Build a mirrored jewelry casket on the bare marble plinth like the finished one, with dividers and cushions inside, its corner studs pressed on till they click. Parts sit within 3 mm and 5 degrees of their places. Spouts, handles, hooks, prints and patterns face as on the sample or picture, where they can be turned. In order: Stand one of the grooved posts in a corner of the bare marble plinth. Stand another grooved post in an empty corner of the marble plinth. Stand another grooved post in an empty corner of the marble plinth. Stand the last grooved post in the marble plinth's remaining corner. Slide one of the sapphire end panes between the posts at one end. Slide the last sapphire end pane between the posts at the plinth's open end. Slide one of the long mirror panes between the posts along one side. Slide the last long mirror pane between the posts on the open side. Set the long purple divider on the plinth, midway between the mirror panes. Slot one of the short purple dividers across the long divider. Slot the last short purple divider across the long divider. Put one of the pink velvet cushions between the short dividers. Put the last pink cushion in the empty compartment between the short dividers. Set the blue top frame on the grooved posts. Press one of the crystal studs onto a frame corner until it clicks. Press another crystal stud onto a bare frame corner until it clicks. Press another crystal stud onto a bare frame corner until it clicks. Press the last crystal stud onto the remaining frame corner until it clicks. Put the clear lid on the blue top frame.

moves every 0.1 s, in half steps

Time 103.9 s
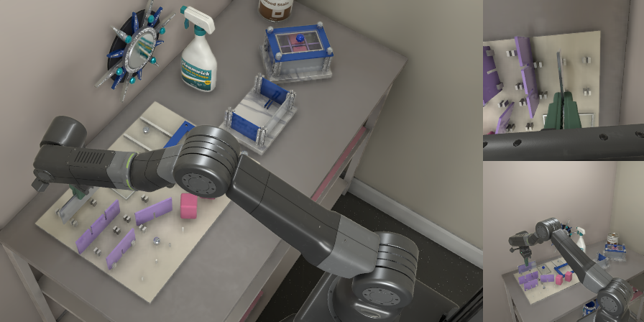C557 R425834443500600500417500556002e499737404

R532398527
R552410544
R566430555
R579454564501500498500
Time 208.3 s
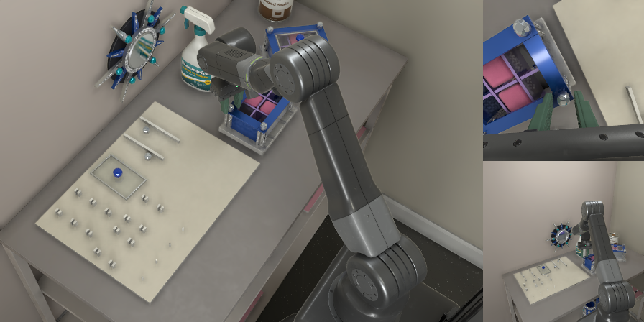C557 R515838513500600500418500443030e542721446

R501484498
R500468497
R489450492500508500500
R474442485500518500500
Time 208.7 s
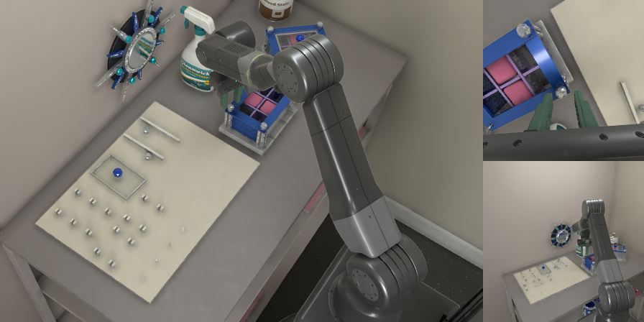C557 R513830512500600499415500447030e543718444

R458458476500528500500
R448484469500536500500
R442498467500538500500
R441498468500540500500
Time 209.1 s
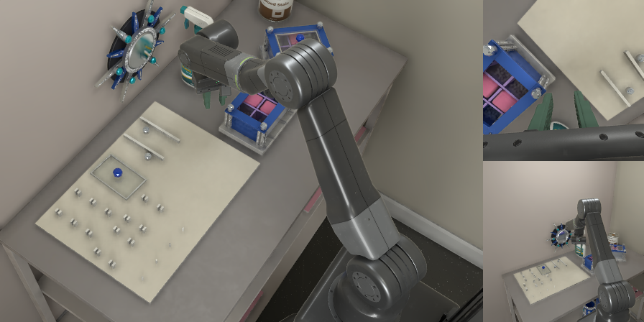C557 R502827506501600499404500470030e539716439

R442498467500540500500
R442498467500540500500
R442498467500540500500
R442498467502540501500
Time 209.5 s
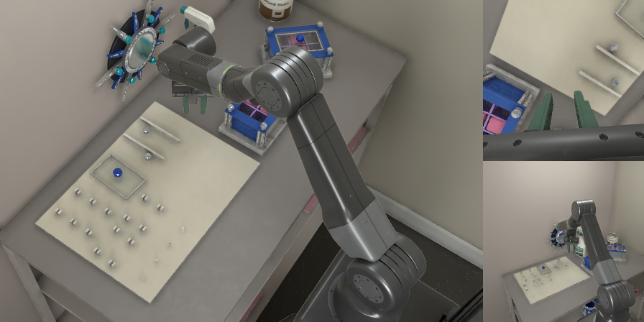C557 R490826500501600499400501500030e533718435

R442500467502538501500
R442500467499538502500
R441500468499540502500
R441498468500540500500
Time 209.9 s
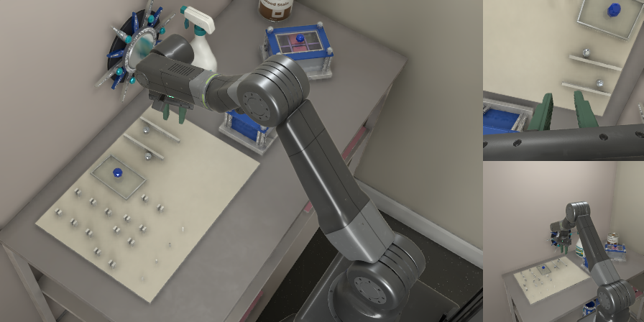C557 R477827493500600499404500529030e527720431

R442502467500540500500
R444514468502540501500
R449544472502536501500
R456572475500530500500
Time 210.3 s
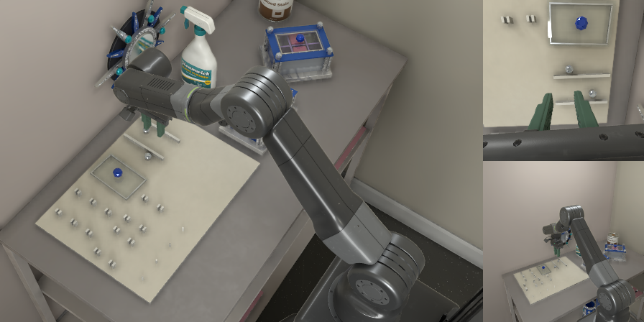C557 R465833487500600500416500554030e520725428

R472590484500520500500
R484588491499510502500
R498568496499504502500
R501542498
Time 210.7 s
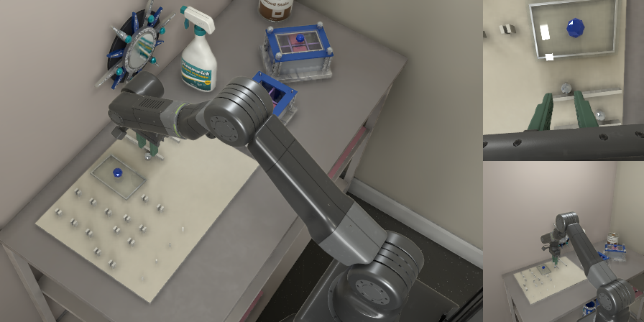C557 R462850485500600499420501560030e513735431

R503518500502500501500
hold
hold
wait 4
R502498501
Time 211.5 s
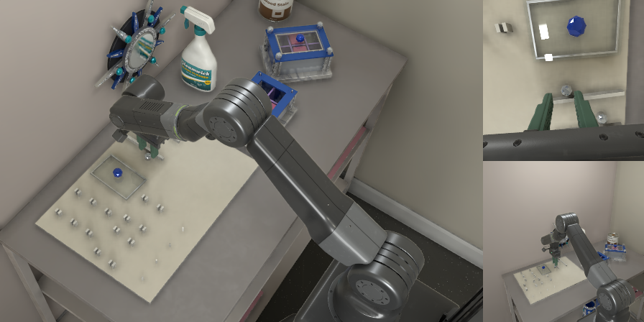C557 R462851485500600500420500560030e513736431

hold
hold
hold
R500504500500498500500
R497514500500494500500
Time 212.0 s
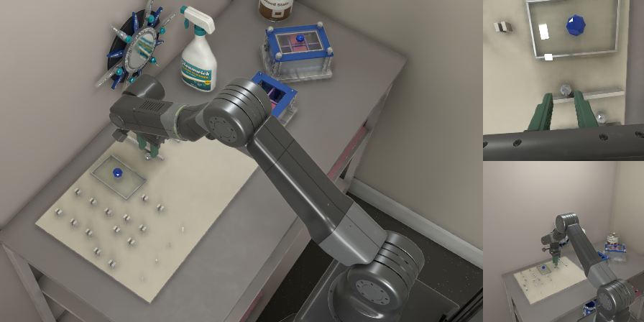C557 R462852485500600500420500560030e513737431

R496526502500494500500
R499534502500496500500
R500530500
R501520498
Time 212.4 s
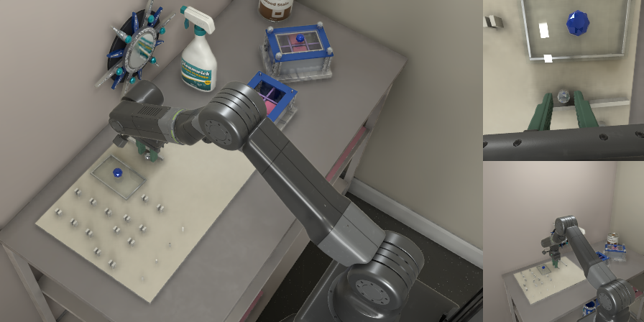C557 R461858486500600500418500557030e511741433

R501508498
R500502500
hold
hold
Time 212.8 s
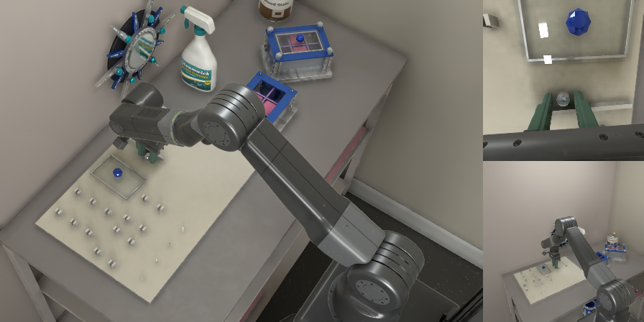C557 R461859486500600500418500557030e510742433

R503498500500500500470
hold
R501498498
hold
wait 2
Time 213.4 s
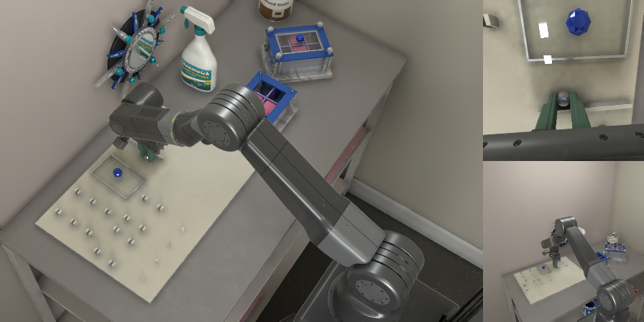C557 R461859486500600500418500557017e510742433

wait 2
R501486498
R503468500
R504438501
R509416502
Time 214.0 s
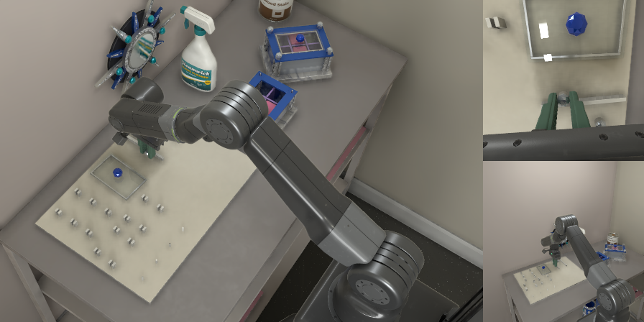C557 R461853486500600500418500557017e512738432

R521402508500498500500
R536400515
R559412524
R576428532500498500500
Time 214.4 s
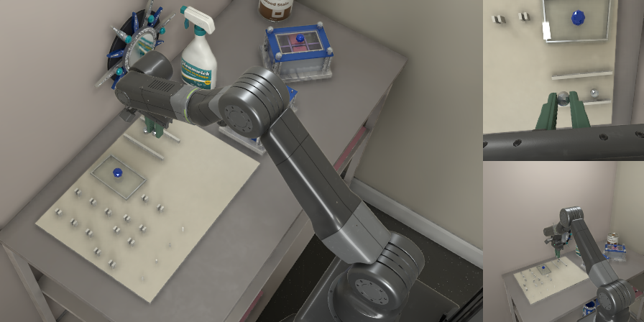C557 R469833489500600500417500556017e521725430

R590452540500496500500
R598472543
R602488544501496498500
R604494545501496498500
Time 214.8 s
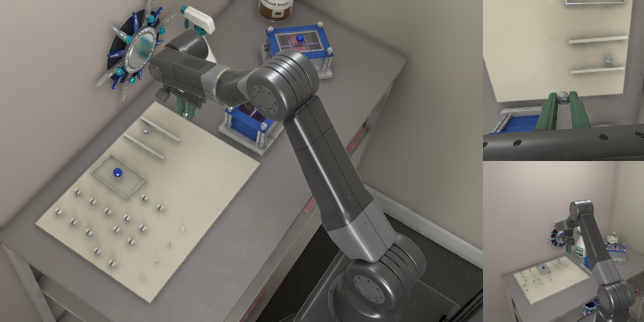C557 R489826499500600500416500554017e533717434

R604498545498496499500
R604498545
R604498545500496500500
R604498545
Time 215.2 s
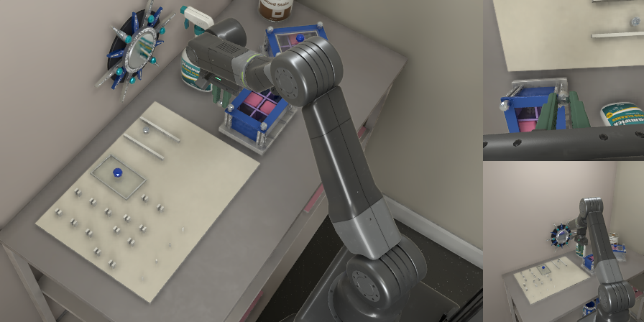C557 R511826509500600499414500552017e543715440

R604498545501496498500
R602498544501496498500
R602498544
R602498544500498500500
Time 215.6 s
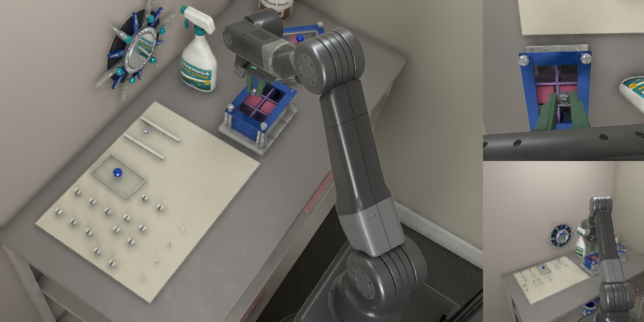C557 R533826519500600499413500550017e554714446

R602498544500496500500
R600502543501496498500
R585520536
R565540526500498500500
